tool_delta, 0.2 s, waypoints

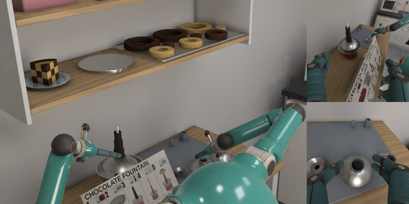R 204 1040 1774, -29 64 71, 85 -17 49, 66, tips 0 -42 145, 12 41 147, -12 40 147. L -219 749 1305, 30 56 77, 93 0 -36, 126, tips 0 75 145, 12 -74 147, -12 -74 147. Base. Camera 2002, -1 40 92, 100 4 0

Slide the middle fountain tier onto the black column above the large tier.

R497503501499500500501t500501500i500500500m500500500 L500500500
